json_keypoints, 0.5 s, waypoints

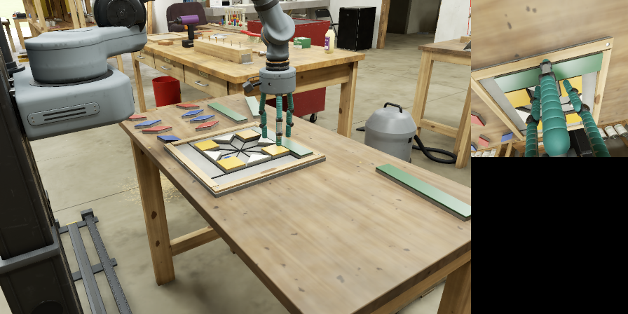R 581 35 40, 0 0 -100, 50 -86 0, 66. Base. Camera -17 -776 451, 44 79 -43, 86 -50 -4
{"arm": {"points": [580.3, 34.8, 159.9, 559.0, 71.9, 39.8, 602.4, -2.5, 40.0]}, "base": [0.0, 0.0, 0.000]}

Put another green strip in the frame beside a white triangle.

{"arm": {"points": [580.1, 34.8, 175.9, 558.5, 72.7, 55.7, 602.9, -3.3, 56.0]}}
